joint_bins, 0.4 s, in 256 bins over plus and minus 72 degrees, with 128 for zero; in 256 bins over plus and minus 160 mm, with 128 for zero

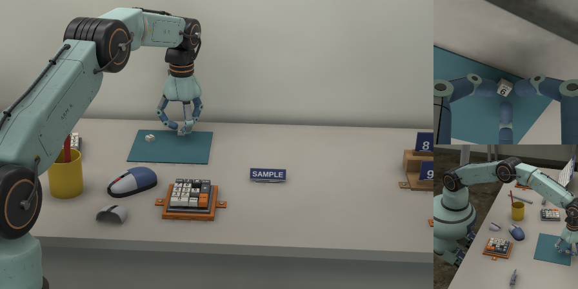R joints 18 50 48 4 72 76, 614 -206 817, 0 0 -100, -9 -100 0, 24, tips 0 -20 132, 18 10 133, -17 10 133. Torso joints 145. Base. Camera -994 -470 1592, 89 10 -45, 11 -99 0

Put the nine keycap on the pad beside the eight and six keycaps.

128 129 129 128 127 128 43 128 128 128 128 128 128 128 128 128 128 128 128 128
